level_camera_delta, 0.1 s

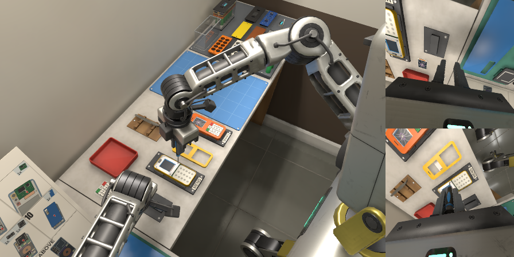R -21 651 440, -1 100 1, 60 1 -80, 16. L -118 698 274, -10 98 18, -47 11 -87, 20. Base. Camera 759, 2 79 61, 100 -3 0

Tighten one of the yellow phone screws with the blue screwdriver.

R500503500500501499484 L500500500 B500500500
